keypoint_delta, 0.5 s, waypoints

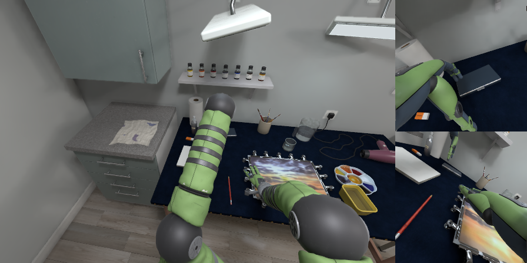R 293 803 478, 3 98 18, 15 -18 97, 31, tips 63 122 85, 27 162 112, 4 174 119. L 153 746 903, 17 98 2, 5 1 -100, 110, tips 15 22 143, 24 -104 144, 7 -103 144. Camera 852, 0 64 77, 100 0 0

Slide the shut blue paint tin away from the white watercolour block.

done
